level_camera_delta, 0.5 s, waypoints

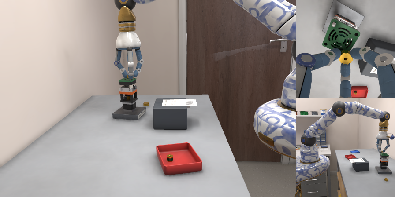R -71 155 922, 1 100 -2, 93 -1 -36, 19, tips 0 -17 146, 16 9 146, -15 8 146. Base. Camera 322, -1 26 97, 100 4 0

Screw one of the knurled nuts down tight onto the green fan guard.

R500505500501548500485t500510496i488492493m512492494 B500500500
